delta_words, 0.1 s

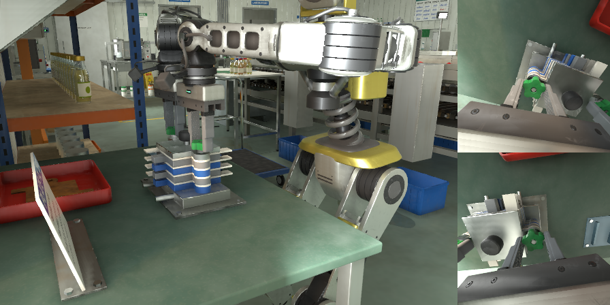R -131 194 899, 0 100 0, -56 0 83, 41. L -59 195 761, 0 100 0, -56 0 83, 41. Base. Camera 328, 0 27 96, 100 1 0

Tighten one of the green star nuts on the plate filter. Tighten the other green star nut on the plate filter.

R near 1 cw 29 close 12 L cw 29 close 12 B500500500
